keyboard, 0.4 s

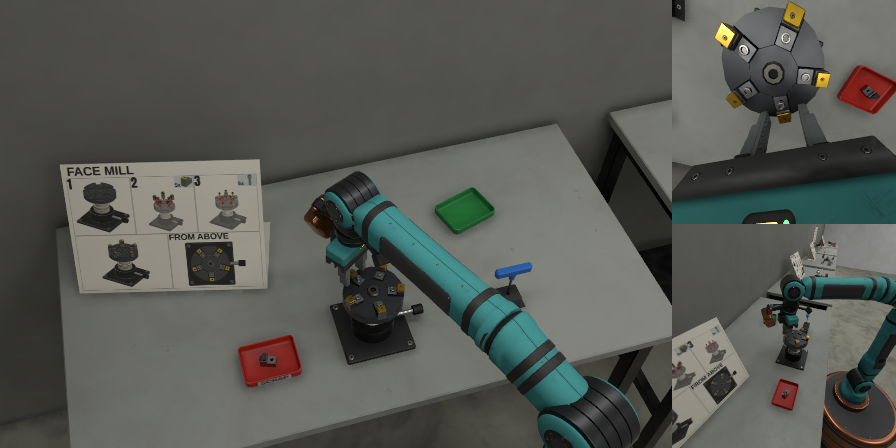R 12 1330 940, 0 100 0, -63 -1 -78, 40. Camera 2374, -1 78 62, 100 2 0

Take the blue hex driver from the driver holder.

> d76 r21 w6 e29
